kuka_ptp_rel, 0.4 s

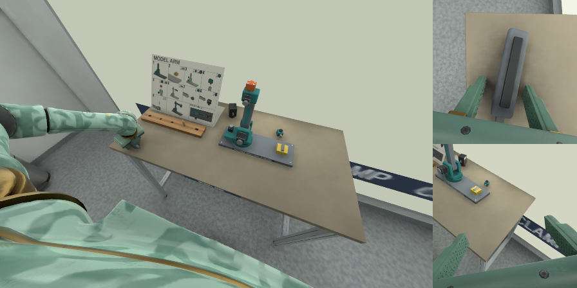R joints 142 18 98 127 32 133 122, 290 -471 353, 77 40 -50, 61 -69 38, 110. L joints 74 76 -107 92 70 -69 133, 390 574 17, 11 42 -90, 97 -25 0, 53. Torso joints 371. Base. Head 21 52. Camera 124 27 581, 57 22 -79, 36 -93 0

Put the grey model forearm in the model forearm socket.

L: PTP_REL {A1 0.02, A2 0.13, A3 0.02, A4 0.20, A5 0.03, A6 -0.13, A7 0.06}
L: GRIP(44.8)
